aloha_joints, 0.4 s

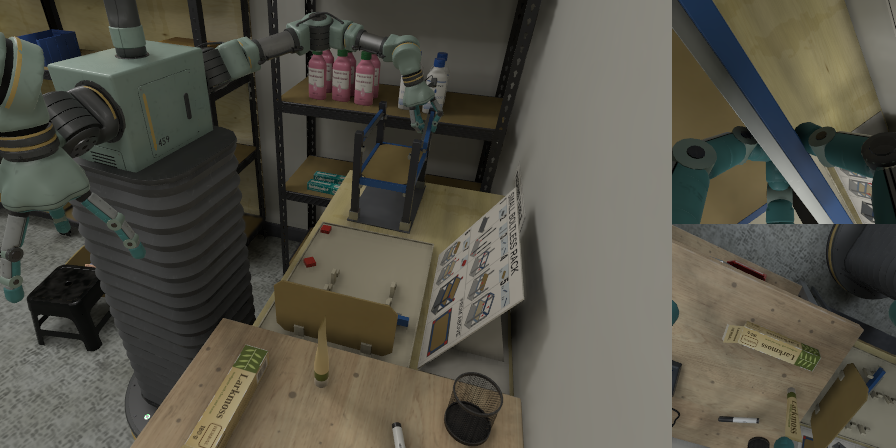R joints 139 82 -106 118 -134 155 64, 308 -437 418, 0 0 -100, 0 100 0, 142, tips 0 -82 147, 71 41 147, -71 41 147. L joints 116 63 -124 74 -103 71 -3, 588 546 290, 38 7 -92, 91 13 38, 7, tips 0 16 145, 6 -7 141, -6 -7 141. Torso joints 499. Base. Camera 798 -715 781, -31 77 -57, 92 39 3
[2.017, 1.103, -2.172, 1.291, -1.798, 1.245, -0.046, 0.05, 0.000, 0.016, 0.145, 0.006, -0.007, 0.141, -0.006, -0.007, 0.141, 2.421, 1.438, -1.843, 2.064, -2.332, 2.702, 1.120, 1.00, 0.000, -0.082, 0.147, 0.071, 0.041, 0.147, -0.071, 0.041, 0.147, 0.499, 0.000, 0.000, 0.000]

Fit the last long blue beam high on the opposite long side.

[2.031, 1.140, -2.173, 1.319, -1.794, 1.250, -0.108, 0.00, 0.000, -0.001, 0.135, -0.007, 0.004, 0.131, 0.007, 0.004, 0.130, 2.421, 1.438, -1.843, 2.064, -2.332, 2.702, 1.120, 1.00, 0.000, -0.082, 0.147, 0.071, 0.041, 0.147, -0.071, 0.041, 0.147, 0.499, 0.000, 0.000, 0.000]
